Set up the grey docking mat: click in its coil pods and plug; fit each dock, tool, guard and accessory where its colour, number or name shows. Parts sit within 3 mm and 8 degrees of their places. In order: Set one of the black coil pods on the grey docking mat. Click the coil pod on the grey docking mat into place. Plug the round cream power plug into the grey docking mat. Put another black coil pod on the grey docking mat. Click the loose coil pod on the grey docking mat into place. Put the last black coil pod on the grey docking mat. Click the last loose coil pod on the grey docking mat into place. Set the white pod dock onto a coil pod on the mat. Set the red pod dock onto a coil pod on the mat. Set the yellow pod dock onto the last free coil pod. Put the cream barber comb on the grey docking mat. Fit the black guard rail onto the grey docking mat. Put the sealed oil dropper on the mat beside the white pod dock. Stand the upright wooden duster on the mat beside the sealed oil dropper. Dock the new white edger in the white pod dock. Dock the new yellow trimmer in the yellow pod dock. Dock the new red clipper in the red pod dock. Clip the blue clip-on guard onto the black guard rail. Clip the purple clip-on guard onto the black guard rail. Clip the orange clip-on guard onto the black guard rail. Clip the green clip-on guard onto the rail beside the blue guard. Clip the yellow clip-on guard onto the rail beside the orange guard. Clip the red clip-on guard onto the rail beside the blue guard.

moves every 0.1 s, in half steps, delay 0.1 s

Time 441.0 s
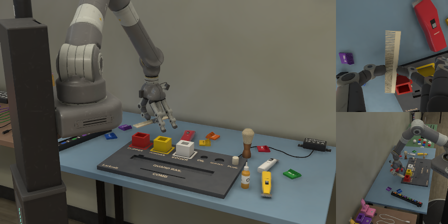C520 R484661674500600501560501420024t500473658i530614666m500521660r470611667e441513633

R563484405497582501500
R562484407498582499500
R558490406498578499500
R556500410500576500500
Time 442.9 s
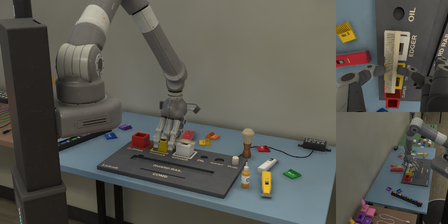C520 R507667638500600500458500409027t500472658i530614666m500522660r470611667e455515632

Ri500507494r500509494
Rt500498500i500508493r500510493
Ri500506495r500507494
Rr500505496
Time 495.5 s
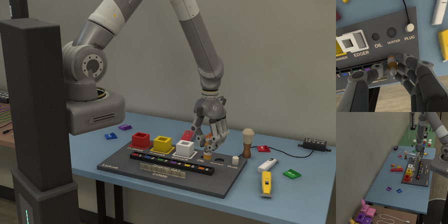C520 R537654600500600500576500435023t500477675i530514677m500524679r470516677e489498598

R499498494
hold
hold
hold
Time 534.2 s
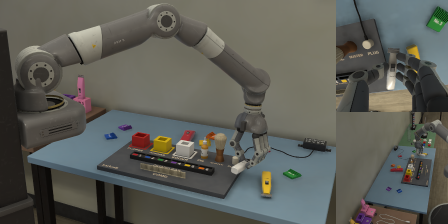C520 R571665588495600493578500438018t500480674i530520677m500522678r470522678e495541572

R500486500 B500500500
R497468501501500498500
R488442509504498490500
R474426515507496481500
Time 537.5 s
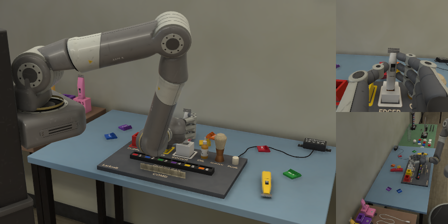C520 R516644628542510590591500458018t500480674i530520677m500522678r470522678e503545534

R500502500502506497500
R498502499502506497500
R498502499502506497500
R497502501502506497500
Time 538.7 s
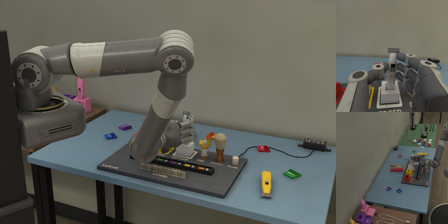C520 R515648628552503585585496448018t500480674i530520677m500522678r470522678e505558531

R500532500e503534511
R500526500
R499514502i500498500m500485494
R500504500500502500500
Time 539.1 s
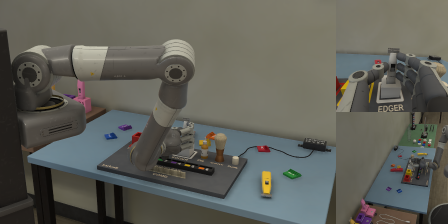C520 R515655628552503585585497448018t500480674i530520677m500522678r470522678e506565533

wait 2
Rt500511496m500489496r500493498
Rt500504499i500499500m500496499r500498500
R500500500t500499500i500501500m500501500r500501500
Rt500498500i500503500m500502500r500502500
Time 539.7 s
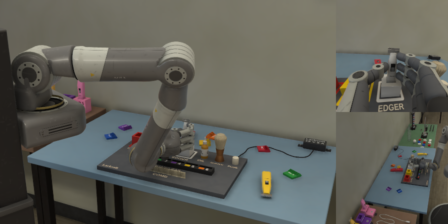C520 R515655628553503585585497448020t500480675i530520678m500523678r470522678e506566532

Rt500497500i500504500m500503500r500503500
Rt500496500i500505500m500504500r500504500
Rt500489501i500509500m500507500r500507500
Ri500508500
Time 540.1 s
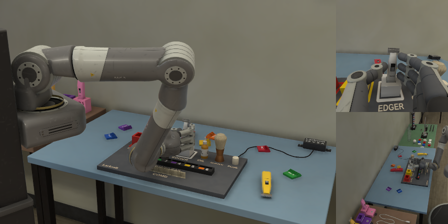C520 R516655628553503585585497447027t500476675i530524678m500526679r470526678e506566532

Rr500504500
Rr500502500
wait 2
Rt500499500
R500498500
R498498499
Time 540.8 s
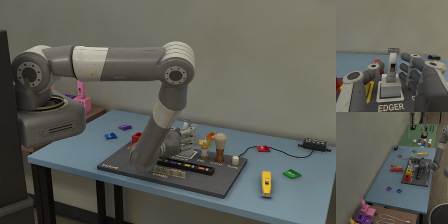C520 R516655628553503585585497447041t500467675i530531678m500531679r470531678e506566532

R491500488
R483498473
R482484456497500493500
R489472446489498484500
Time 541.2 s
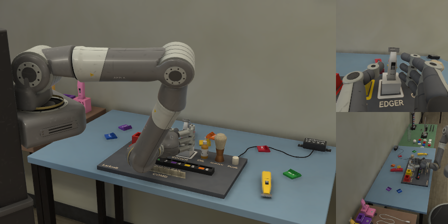C520 R514655625553503585585497447041t500467676i530531678m500531679r470531678e506565530

R519480446472496462500e494444510
R551498452456496438500e496444537
R567508457450496429500e496456545
R571510454449496426500e496468545
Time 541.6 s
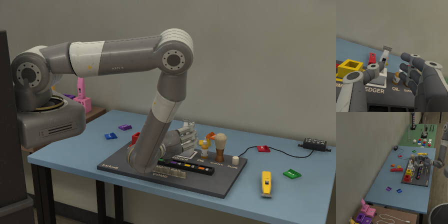C520 R517652613552505585580462454041t500467676i530531678m500531679r470531678e505555531

R567512452448494428500e495476546
R566514454447494430500e495480546
R567514457445492433500e494482552
R565512455443490437500e490478562
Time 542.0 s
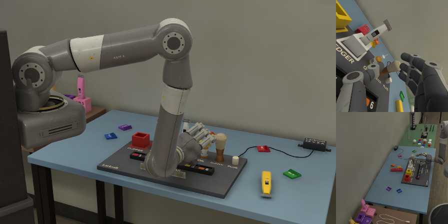C520 R532654603552510585545412483041t500467676i530531678m500531679r470531678e504549541

R562510456440486442500e485474570
R561510458436484447500e480472579
R560508460435482453500e474474588
R556508462435478460500
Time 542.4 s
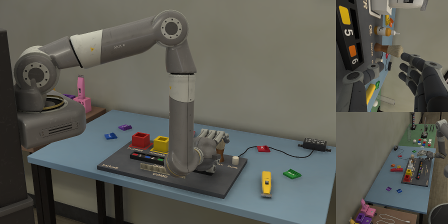C520 R547657593550525583499404529041t500467676i530531678m500531679r470531678e501544556

R552506466434474466500
R550506468434472474500
R549506469435470479500
R547508470435466483500e461522591
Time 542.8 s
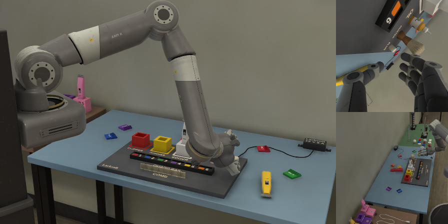C520 R559659585543552574465434566041t500467676i530531678m500531679r470531678e494541575

R546508472436462489500
R546508474438458490500
R548508471440454494500
R547508470443452498500
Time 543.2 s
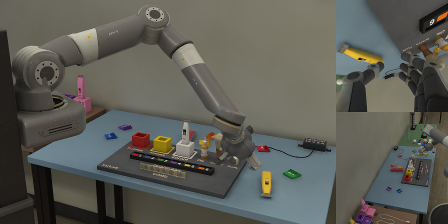C520 R569661578531578554437474573041t500467676i530531678m500531679r470531678e487548591

R547510470447448502500e503568514
R546512472449446506500
R543516472454448509500
R539516475461454509500
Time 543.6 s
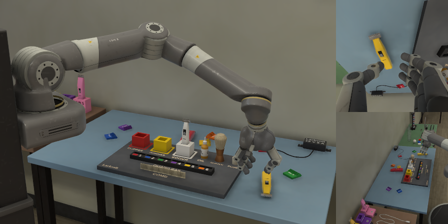C520 R579663571513595527411499546041t500467676i530531678m500531679r470531678e488561593

R527520483474468508500
R514522492488484504500
R505514496
R500504500500498500500
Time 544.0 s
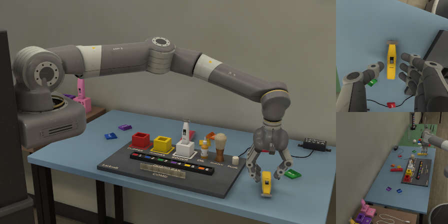C520 R585667567502600509402500521041t500467676i530531678m500531679r470531678e493571587

R499500502500500500500
hold
hold
R499516497
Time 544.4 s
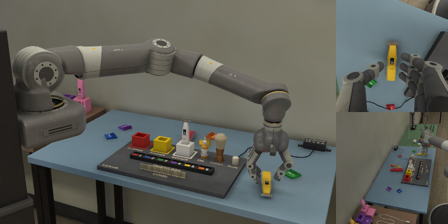C520 R585668567502600509402500521041t500467676i530531678m500531679r470531678e493572587

R499534497
R499542497
R500536500
R500520500
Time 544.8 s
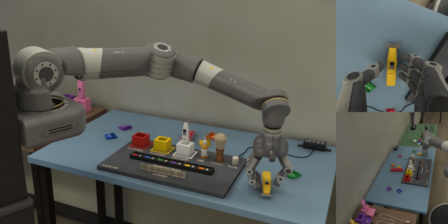C520 R585674566502600509402500521041t500467676i530531678m500531679r470531678e493575586

hold
hold
hold
Rt500508500i500492500m500490499r500491500
Rt500511500i500488500m500488499r500488500
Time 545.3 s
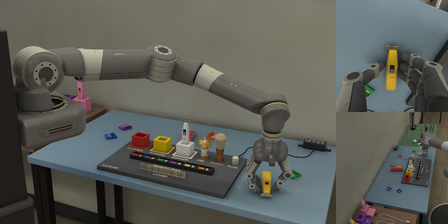C520 R585677566502600509402500521041t500467676i530531678m500531679r470531678e494577585

Rt500501500i500499500m500499500r500499500
Rt500504499i500499499m500499499r500499499
Rt500510496i500497498m500495498r500496498
Rt500519493i500490497m500488497r500489497
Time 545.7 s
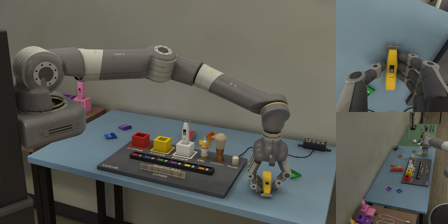C520 R585677566502600509402500521029t500473675i530525677m500525678r470525678e494577585

hold
Rm500488497
R500492500m500489497
R500480500
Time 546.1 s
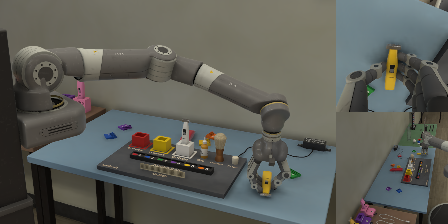C520 R585677566502600509402500521025t500476674i530522677m500524678r470523678e494577585

R500462500
R498442499
R500438500
R500454500
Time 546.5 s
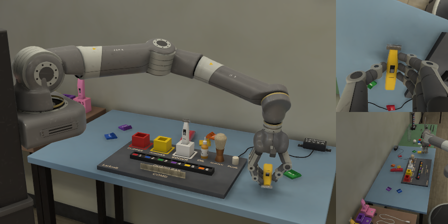C520 R585667566502600509402500521025t500476674i530522677m500524678r470523678e493572587

R499474502
R500488500
hold
hold
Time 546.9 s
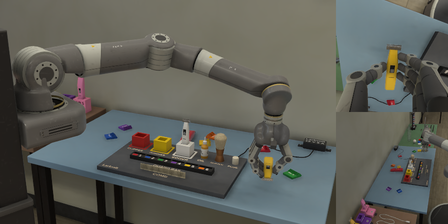C520 R585662566502600509402500521025t500476674i530522677m500524678r470523678e492568587

hold
B496500503
B485500512
B470499525
R494494501 B456499536
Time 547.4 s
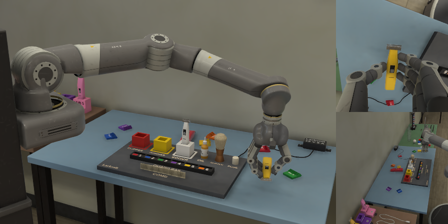C520 R583663567501600508402499520025t500476674i530522677m500524678r470523678e490568587

Re496506507 B448498541
B447498543
B450498540
B458499533
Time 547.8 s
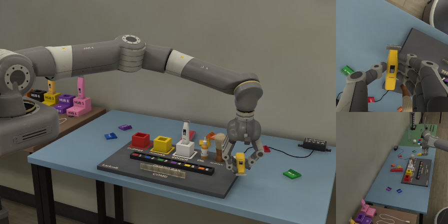C520 R561662576501600509400500507025t500476674i530522677m500524678r470523678e466568583

B471499523
B487500511
R504504500
hold
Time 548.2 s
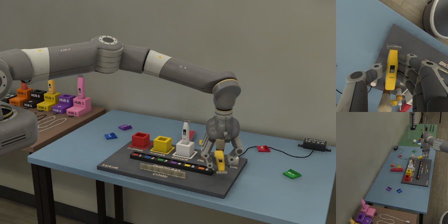C520 R546662578500600509400500500025t500476674i530522677m500524678r470523678e451568580

hold
hold
hold
hold
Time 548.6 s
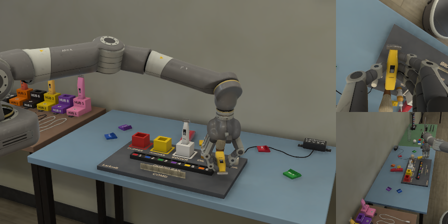C520 R547662578500600509400500500025t500476674i530522677m500524678r470523678e452569579

R500484500
R498464499500502500500
R494436506503510499500
R487418513510524499500
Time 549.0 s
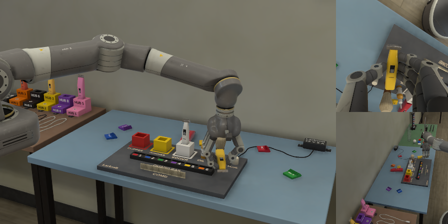C520 R547659578500600509400500501025t500476674i530522677m500524678r470523678e452566580

R475422525519546500500
R464442536526564500500
R459462543530572504500t500515495m500488496r500491497e448444531
R458474545532574508500
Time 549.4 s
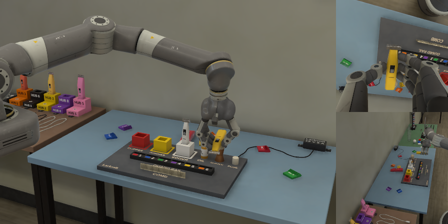C520 R542643583506598521406499534025t500476674i530522677m500524678r470523678e444551585

R460480541535572512500
R459480540537570516500
R459480540538568519500
R459480543539566521500e465448500
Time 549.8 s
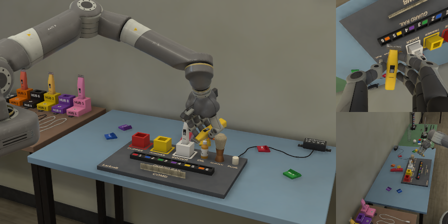C520 R533638594516590541439476576025t500475675i530522677m500523678r470523678e434539589

R459480543541562525500
R459480543544560527500
R460480541547558531500
R460482541547554534500e491452476
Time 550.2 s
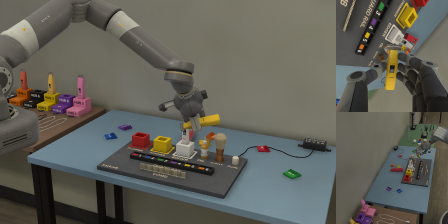C520 R524634604525578558489443582025t500475675i530522677m500523678r470523678e427527587

R460482541548552537500e495458474
R459482543549548539500e501458468
R459480543552544541500e510464464
R460482541553542544500e515470464
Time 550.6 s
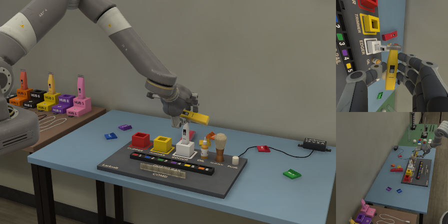C520 R515629614532562572537422550025t500475675i530522677m500523678r470523678e426517581

R459482543553538547500e522478464
R461482544555534548500e526484465
R462482542555530548500e533494466
R459484543556526551500e538502469
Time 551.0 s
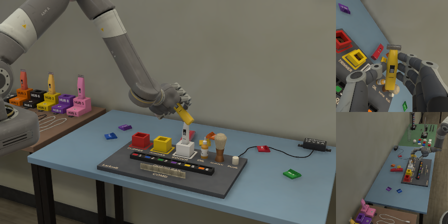C520 R507625624538542583573432501025t500475675i530522677m500523678r470522677e430512573

R458484545557522552500e544510471
R461490544557518552500e550524472
R467514538552512549500e561548481
R470538533545508542500
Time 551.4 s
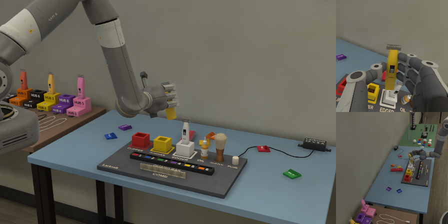C520 R498621634542520589590474464025t500475675i530522677m500523678r470523677e439514566

R483556520526502523500
R494564506509500505500
R498566499e528564512
R498564499e522562514
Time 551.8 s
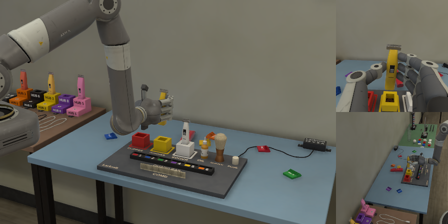C520 R494632639542509590590501457025t500475675i530522677m500523678r470523677e451529566

R500552500500498500500e514546511
R501536498
R498516499
R498504499
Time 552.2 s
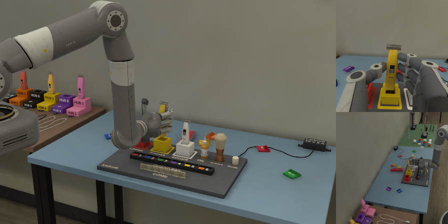C520 R494644639542509591591501458025t500475675i530522677m500523678r470523677e455540568

hold
hold
R500502500498504496500
R500506500495506492500
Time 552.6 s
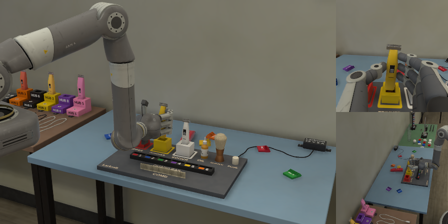C520 R494645638542509590591500458025t500475675i530522677m500523678r470523677e455540568

R497510501496504495500
R499514502
R500524500
R501534498
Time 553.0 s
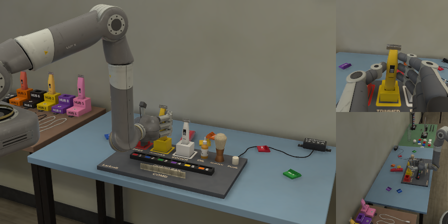C520 R494647639545509589590496456025t500475675i530522677m500523678r470523677e455542569

R500536500
R500530500
R499516497
R499504497498502499500
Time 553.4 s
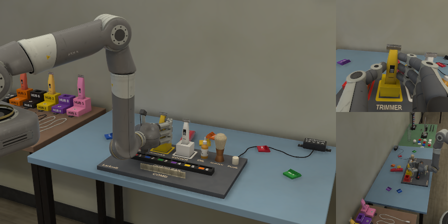C520 R494655639545509589590497456025t500475675i530522677m500523678r470523677e457549570

hold
hold
Rt500511497i500495499m500491497r500493498
Rt500504499i500498500m500497499r500498499
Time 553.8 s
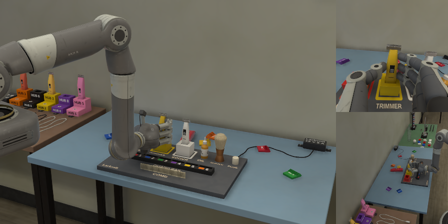C520 R494655638545510589589496455025t500475675i530522677m500523678r470523677e457550570

Rt500499500i500501500m500501500r500501500
R500500500t500498500i500502500m500502500r500502500
Rt500497500i500504500m500503500r500503500
Rt500496500i500504500m500504500r500504500
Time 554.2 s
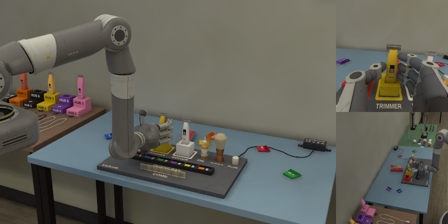C520 R494655638545510589589496455029t500473675i530523677m500525678r470524678e457550570

Rt500494500i500506500m500506500r500506500
hold
Ri500504500r500504500
Ri500503501
